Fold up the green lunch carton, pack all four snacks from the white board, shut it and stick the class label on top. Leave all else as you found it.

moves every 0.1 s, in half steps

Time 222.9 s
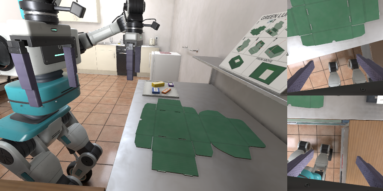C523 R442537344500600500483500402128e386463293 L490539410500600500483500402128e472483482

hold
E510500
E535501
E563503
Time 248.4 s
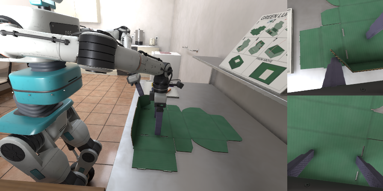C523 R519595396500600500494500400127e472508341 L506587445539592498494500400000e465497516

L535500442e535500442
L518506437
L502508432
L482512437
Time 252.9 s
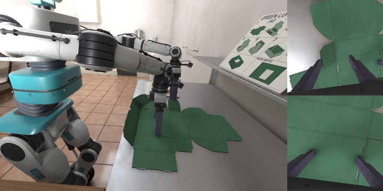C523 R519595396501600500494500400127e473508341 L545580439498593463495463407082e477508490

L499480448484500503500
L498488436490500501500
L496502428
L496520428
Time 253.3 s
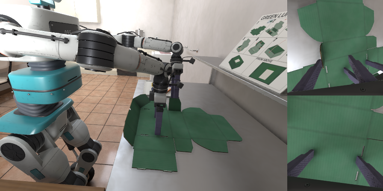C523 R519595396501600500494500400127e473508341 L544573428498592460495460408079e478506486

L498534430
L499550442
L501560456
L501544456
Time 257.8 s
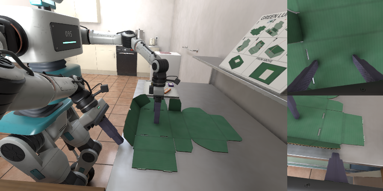C523 R482593362559581496493500400000e447513294 L520595415501600500494500400105e479504474

hold
hold
R504502498
hold
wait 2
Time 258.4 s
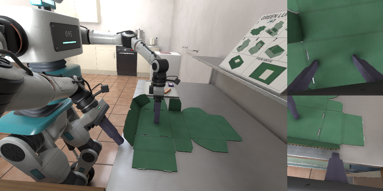C523 R482593361559581496493500400000e447513294 L520595415501600500494500400105e479504474

R516496507
R533490514
R547484513e515480511
R558478509e514472509
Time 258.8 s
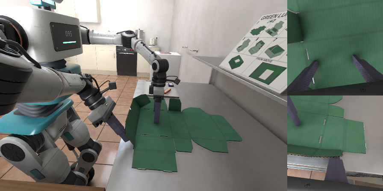C523 R489590364559581495493499400000e449511296 L520595415501600500494500400105e479504474

R561476516e517476513
R559478525e525484525
R550484541e534488534
R541490553e541494549
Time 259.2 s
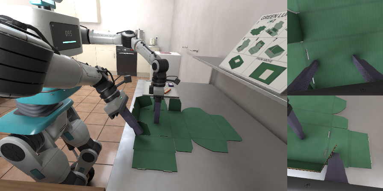C523 R501586371559581496493499400000e455507301 L520595415501600500494500400105e479504474

R526498562e543504557
R510506565e539514558
R492516566e535520558
R479524557e527526552
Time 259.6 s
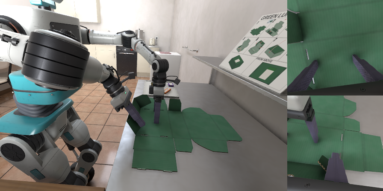C523 R502587384559581496493499400000e464509314 L520595415501600500494500400105e479504474

R474524541e518528541
R474520527e510522527
R485514513e505512514
Re502500502
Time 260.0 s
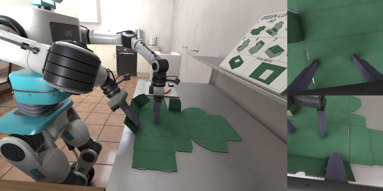C523 R498590389560580495493499400000e466513321 L520595415501600500494500400105e479504474

R504498494
R513488483500498500510
R520476461500500500507
R523470443502500504518
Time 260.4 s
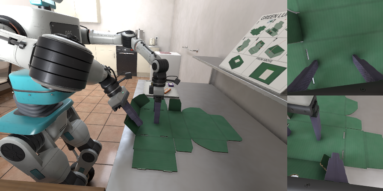C523 R500586383559580496493500400003e465510316 L520595415501600500494500400105e479504474

R520470429501500510500e458458423
R517476421501500516524e450456423
R517484423503498524500e446460431 Le500512498
R522492429504500532537
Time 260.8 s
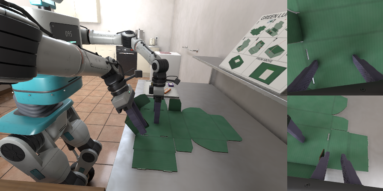C523 R504581366547588498494501400044e454501300 L520595415501600500494500400105e479504474

R535502448504500534500
R548512467504500534519
R561520486504500534500
R570528498504498534508
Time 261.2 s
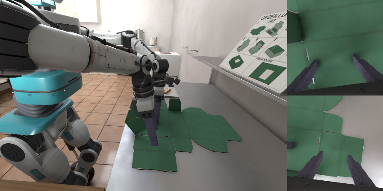C523 R515584360522598501494503400080e454500300 L520595415501600500494500400105e479504474

R572530504504498530500
R570530506504500528500
R572530506503500522500
R574530506501500514500
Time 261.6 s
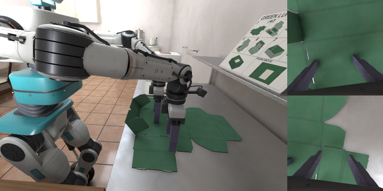C523 R531590362502600505494505400080e466506318 L520595415501600500494500400105e479504474

R564530504500500506500
R552528503
R534524500
R518518499
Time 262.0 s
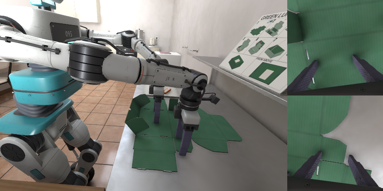C523 R539595363500600505494505400080e471512333 L520595415501600500494500400105e479504474

hold
hold
hold
hold
hold
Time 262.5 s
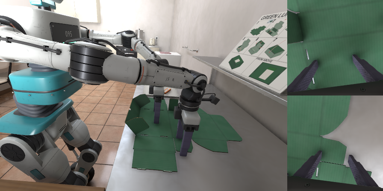C523 R540595363501600505494505400080e471513334 L520595415501600500494500400105e479504474

R504506498
hold
hold
R504506506
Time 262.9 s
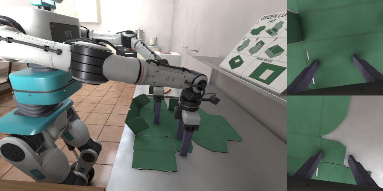C523 R540596363501600504493504400080e471513335 L520595415501600500494500400105e479504474

R503506514
R503506520
R503504522
R501494516506500500500e502490500
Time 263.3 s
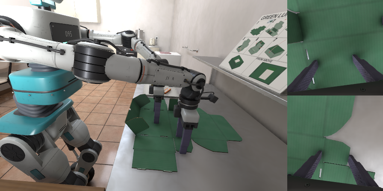C523 R540596366501600504494504400080e471513337 L520595415501600500494500400105e479504474

R502482508510500501500
R501470510518500499500
R501462512528500500500
R501458516534500500500
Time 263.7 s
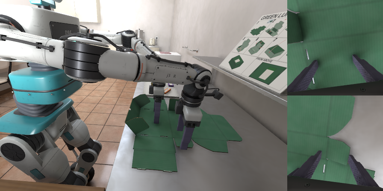C523 R540588366501598519493519402081e470510330 L520595415501600500494500400105e479503473

R501460518536498498500
R503464524532498498500
R502468530528500500500
R503474544520500499500
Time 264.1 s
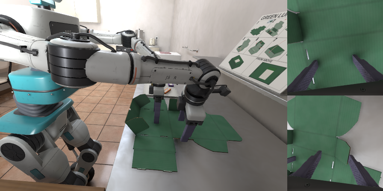C523 R541580369503592538494538408082e467510323 L520595415501600500494500400105e479503474

R505484556
R504494570508498500500
R504510576 L496528500
R504528574e510510535
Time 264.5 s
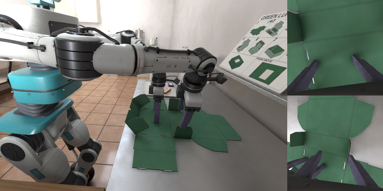C523 R541573382504592540494540409078e469508327 L520595415501600500494500400105e479504473

R504544568
R503560552
R504570538
R506542538 L496526500
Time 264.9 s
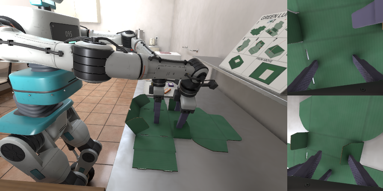C523 R542583393502591541495541409080e471512336 L520595415500600500494500400105e479504474

R504542530
R505538520 L496526500
R503530512
R504518506
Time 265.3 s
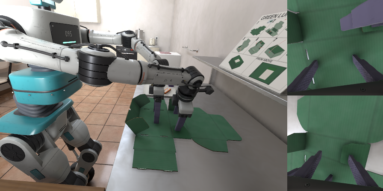C523 R542589396503591542495542409080e472516341 L520595415500600500494500400105e479504474

R504510504
R508500498500502496500 L496526500
R517486489499506488500
R534472474497508480500
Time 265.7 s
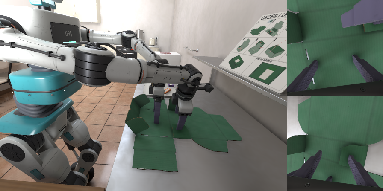C523 R543587396508591540494541409080e471515337 L520595415500600500494500400105e479504474

R546464465495510478480
R556472461493510478500e499474478
R562486462491508479460
R556498463489506485460
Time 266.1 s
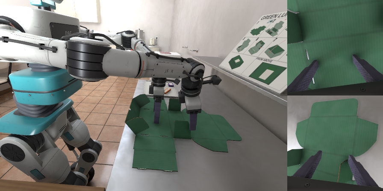C523 R556581386527590533494536407080e471510332 L520595415500600500494500400105e479504474

R544506465488504491460
R526510461488502497500
R509514456488500501500
R501516454488500505500
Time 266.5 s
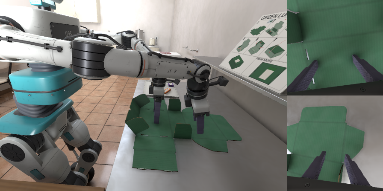C523 R560583377529593525494527404046e471510335 L520595415500600500494500400105e479504474

R499514456488500505460
R498512466490498505460
R499510476492498504500
R501506490
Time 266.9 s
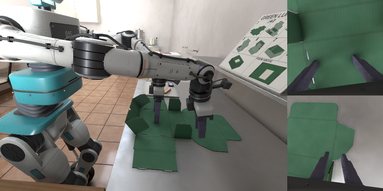C523 R560584371526595519494521402026e472510336 L520595415500600500494500400105e479504474

R502504496
hold
hold
R502504500
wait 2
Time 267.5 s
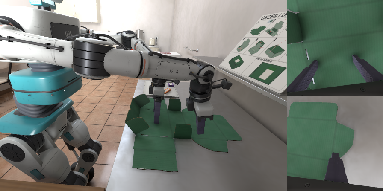C523 R560584371526595518494520402000e472510336 L520595415500600500494500400105e479504474

R494504500
R486502501
R478494503
R472486504500500498500e485472449
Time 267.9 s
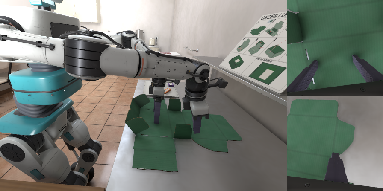C523 R556583371526595518494520402000e470509331 L520595415500600500494500400105e479504474

R468476504500500494500e481464441
R464470504500502494500e477468441
R456472505500502494500
R451476507500500494500
